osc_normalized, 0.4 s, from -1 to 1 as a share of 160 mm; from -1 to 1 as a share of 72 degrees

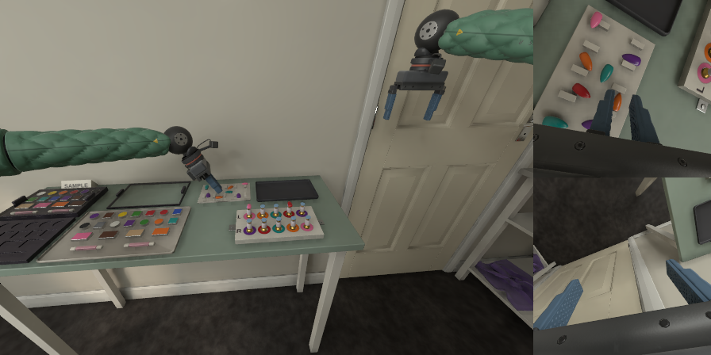R 801 -382 297, 0 0 -100, 0 100 0, 110. L 744 222 45, 4 -50 -86, -92 -35 16, 21. Camera 152 6 433, 87 6 -49, 7 -100 0

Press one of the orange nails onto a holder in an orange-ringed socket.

[0.000, 0.000, 0.000, 0.000, 0.000, 0.000, -1.00, 0.000, 0.007, 0.007, 0.000, 0.000, 0.000, 0.62]
